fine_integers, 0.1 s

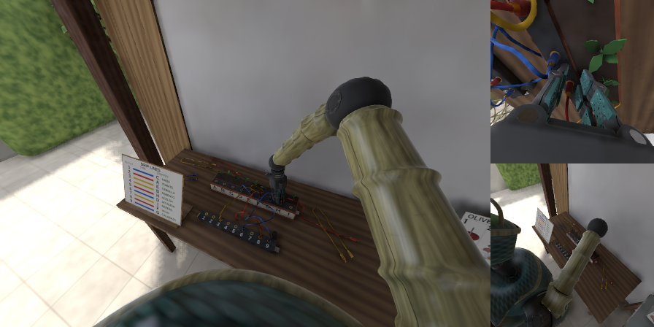R 716 77 105, -16 -20 -97, 78 -62 0, 24. Base. Head 23 42. Camera 127 32 863, 69 29 -66, 39 -92 0
71592,7747,10520,27149,13061,-3535,2388,0,0,0,3994,7273

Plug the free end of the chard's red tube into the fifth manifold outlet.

71613,7741,10696,27151,13059,-3551,2391,-8,2,0,3989,7273
